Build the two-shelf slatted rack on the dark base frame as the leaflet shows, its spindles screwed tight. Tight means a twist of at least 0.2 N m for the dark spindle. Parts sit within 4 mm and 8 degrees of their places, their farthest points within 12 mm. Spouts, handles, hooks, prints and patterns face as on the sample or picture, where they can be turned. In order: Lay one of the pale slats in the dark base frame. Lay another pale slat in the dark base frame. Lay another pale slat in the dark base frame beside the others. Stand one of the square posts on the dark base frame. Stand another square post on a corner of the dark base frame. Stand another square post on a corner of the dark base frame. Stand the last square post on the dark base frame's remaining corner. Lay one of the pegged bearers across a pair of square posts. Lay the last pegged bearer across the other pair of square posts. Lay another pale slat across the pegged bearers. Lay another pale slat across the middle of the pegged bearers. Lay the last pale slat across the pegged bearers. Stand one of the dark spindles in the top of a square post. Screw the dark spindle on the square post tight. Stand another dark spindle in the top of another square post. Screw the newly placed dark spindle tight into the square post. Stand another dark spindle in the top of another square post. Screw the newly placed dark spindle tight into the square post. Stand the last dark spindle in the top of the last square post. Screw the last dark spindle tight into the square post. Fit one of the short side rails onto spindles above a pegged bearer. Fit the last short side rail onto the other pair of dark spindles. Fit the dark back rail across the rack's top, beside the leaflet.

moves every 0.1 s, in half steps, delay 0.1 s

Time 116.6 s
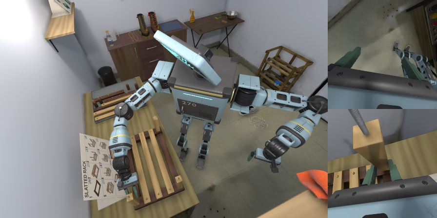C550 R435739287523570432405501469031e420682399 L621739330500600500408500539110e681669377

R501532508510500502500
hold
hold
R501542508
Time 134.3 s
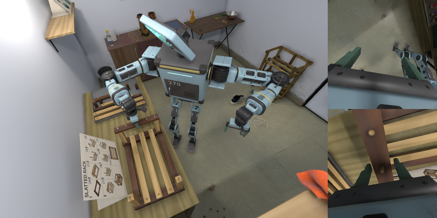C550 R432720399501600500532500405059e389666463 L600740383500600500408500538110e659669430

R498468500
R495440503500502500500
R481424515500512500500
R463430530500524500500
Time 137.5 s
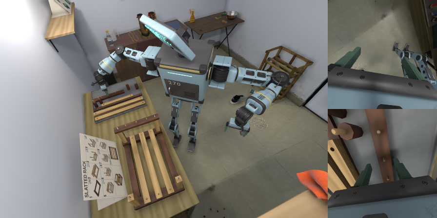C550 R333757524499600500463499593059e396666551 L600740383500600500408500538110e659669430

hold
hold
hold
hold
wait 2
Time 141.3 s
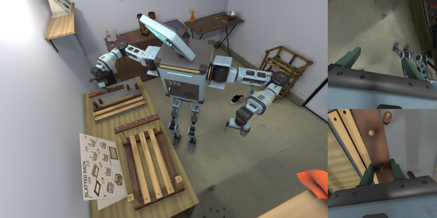C550 R349729498499600501470499595042e400661556 L600740383500600500408500538110e659669430

R568468391498506500500
R568468393498506498500
R568468395500506498500
R566466395500506500500
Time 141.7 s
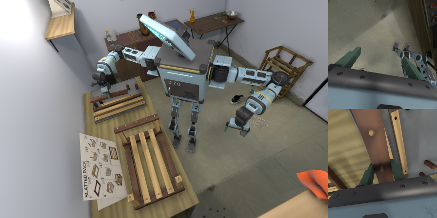C550 R364722475500600501474499597042e393662548 L600740383500600500408500538110e659669430

R566466393500508500500
R568466393498508500500
R568468393498506500500
R566468393500506500500
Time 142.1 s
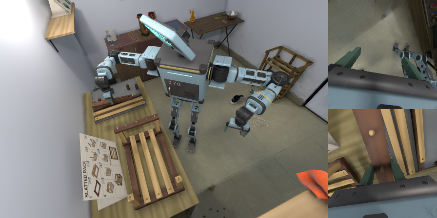C550 R380714449500600501480499598042e383663525 L600740383500600500408500538110e659669430

R566466393500506500500
R566466393498506500500e486496384
R568468395498506500500e495490382
R568466395500506500500e506488377
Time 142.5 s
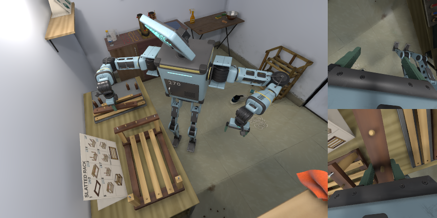C550 R393708428500600500484500599042e379664506 L600740383500600500408500538110e659669430

R565468397500506500500e516490377
R561468400498506500500e522486390
R554476414498506500500
R543478434498504502500
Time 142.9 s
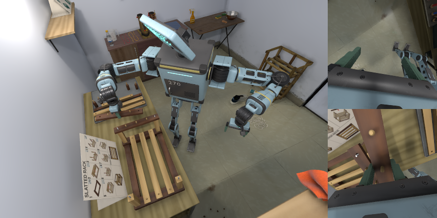C550 R406702406501600501489499599042e382661480 L600740383500600500408500538110e659669430

R529482456
R513494480500502500500
R503498494
hold
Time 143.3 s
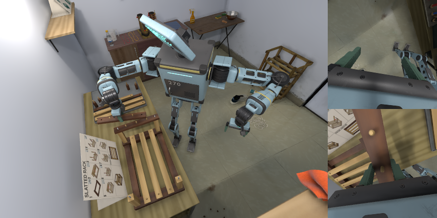C550 R412699398500600501491499600042e386660468 L600740383500600500408500538110e659669430

hold
hold
hold
B504503502
B510508505
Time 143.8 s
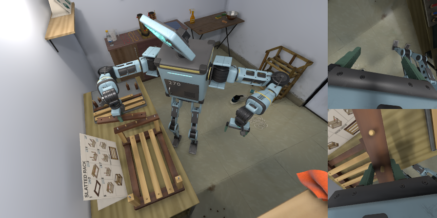C550 R412699398500600500491500600042e386660468 L600740383500600500408500538110e659669430

B517514509
R503500492 B524519513
B530523516
B535528519
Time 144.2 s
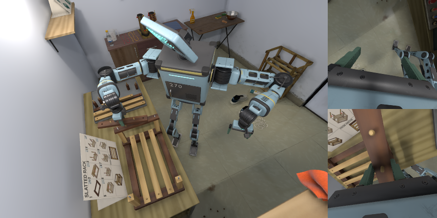C550 R418699384500600500488500599042e390660451 L606739376500600500406500535110e665669423

B539532521
B543534523
B545536524
B546537525
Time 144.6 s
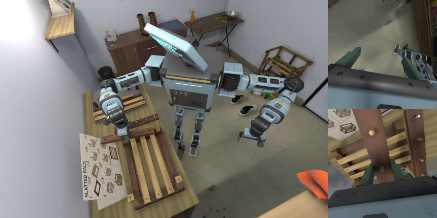C550 R429699360500600500482500598042e397660428 L618739362500600500405500530110e673669414

B546537525
B545536524
B543535523
B541533522
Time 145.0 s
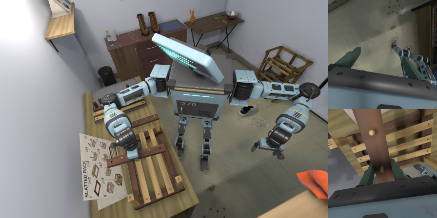C550 R446699328500600501475499597042e409660394 L634740344500600500403500523110e685669401

B537529520
B531525517
B525520514
B519515510
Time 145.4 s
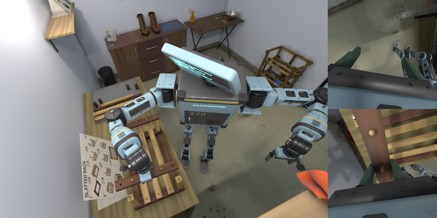C550 R464699301500600501469499595042e423660363 L650740330500600500401500516110e698669389

B513510507
B506505503
hold
hold
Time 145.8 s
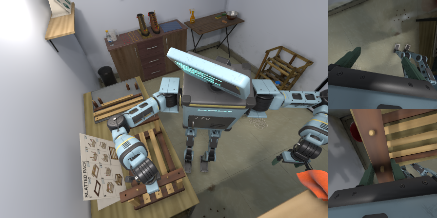C550 R469699295500600501467499594042e426660357 L655740326500600500401500514110e701669387

hold
hold
hold
hold
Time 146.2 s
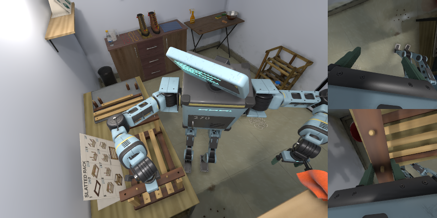C550 R468699296500600500467500594042e426660358 L654740327500600500401500515110e701669387

hold
R498522502500502500500
R496544499500504498500
R496550499500504498500
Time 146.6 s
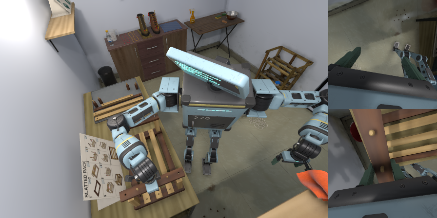C550 R468701296500600500467500595042e426660358 L655739327500600500401500515110e701669387

R498536500
R500520500
hold
hold
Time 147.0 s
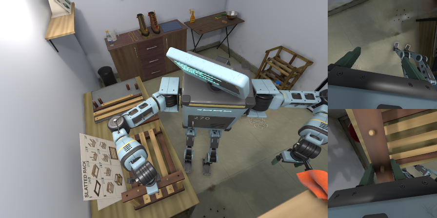C550 R468709296501600501469500595042e425664359 L654740327500600500401500515110e701669387

hold
R500500500
hold
R500504500
R500508500
R500510500
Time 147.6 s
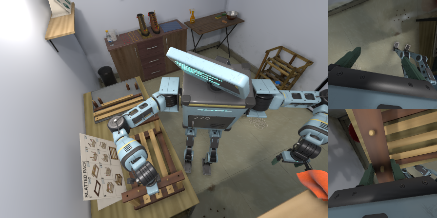C550 R468710295501600500469500595042e425665359 L655740327500600500401500515110e701669387

R500512500
R500514500
R502518500
hold
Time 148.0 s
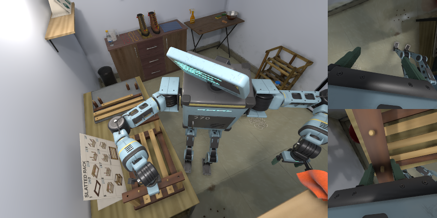C550 R468712295499600500469500595042e425665359 L655740327500600500401500515110e701669387

R500508502
hold
hold
R500502500502500500500
R500498500502500502500
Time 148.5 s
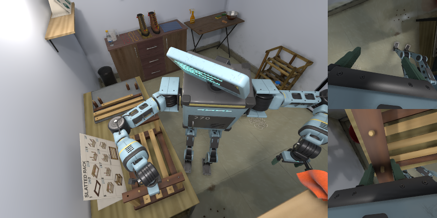C550 R468713295499600500469500595042e425666359 L655740327500600500401500515110e701669387

R500496500
hold
hold
hold
R500502500501500496500
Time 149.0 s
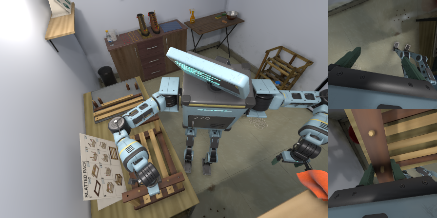C550 R468713296498600500469499595042e425666358 L655740327500600500401500515110e701669387

R500504500501500492500
R500504500504500490500
R500506502504500490500
R500506500503500492500
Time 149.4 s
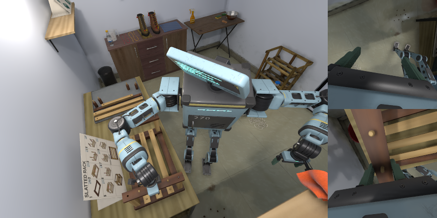C550 R468713295501600501469500595042e425666359 L655740327500600500401500515110e701669387

hold
hold
hold
R500498500503500492500
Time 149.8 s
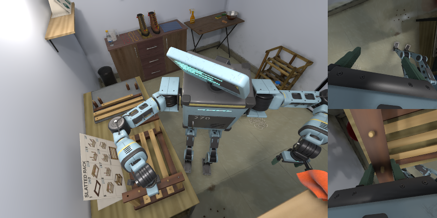C550 R468713295503600502469499595042e425666359 L655740327500600500401500515110e701669387

R502494500504500490500
R504492503502498490500
R504490503502498490500
R502488500
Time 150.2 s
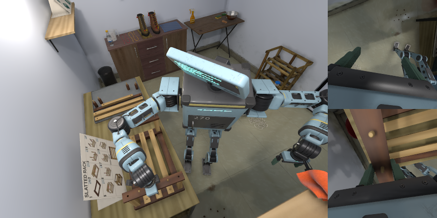C550 R468712296508600503468500595042e425666360 L654740327500600500401500515110e701669387

R500488500
R500488500
R500488500
R500490500
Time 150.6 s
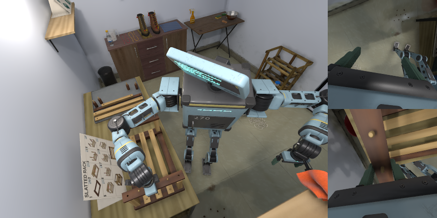C550 R468709296510599503468500595042e424666360 L655740327500600500401500515110e701669387

hold
hold
R500504498
R498506498500502500500
